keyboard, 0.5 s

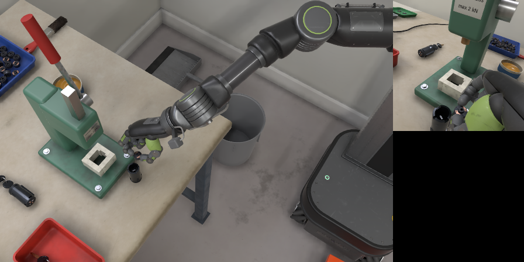R -131 892 430, -21 88 -43, -90 1 44, 8, tips 18 33 97, 21 65 97, 6 50 63, -12 46 57, -25 44 53. Camera 965, 1 87 49, 100 -1 0

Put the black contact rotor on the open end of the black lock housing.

> a8 f2 s15 x8 ring 0 0 -1
